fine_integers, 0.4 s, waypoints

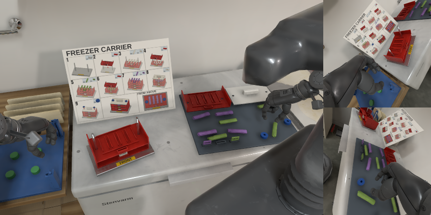R 291 -464 87, 0 1 -100, 78 62 0, 14, tips 15 26 125, 15 67 126, 6 43 75, -10 41 66, -22 39 59. L 513 281 194, 0 0 -100, -68 73 -1, 31, tips 15 -24 124, 23 -70 125, 6 -70 125, -10 -40 66, -21 -39 60. Base. Camera -43 246 782, 61 -39 -69, -54 -84 0
29094,-46448,8750,-13675,-28248,-85,1390,1512,2640,12460,1548,6720,12556,620,4341,7456,-984,4070,6587,-2171,3898,5927,51302,28052,19408,-11542,29193,-85,3115,1525,-2387,12404,2323,-6967,12485,598,-7036,12485,-958,-4045,6634,-2119,-3942,6007,0,0,0

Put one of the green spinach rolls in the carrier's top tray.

27531,-49829,5432,-14319,-28004,-9,1405,1507,2658,12461,1530,6768,12594,612,4329,7501,-987,4070,6537,-2153,3896,5936,51294,28051,19368,-11548,29207,-72,3147,1537,-2353,12410,2321,-6987,12489,596,-7049,12486,-960,-4042,6552,-2101,-3943,6019,-8,18,2
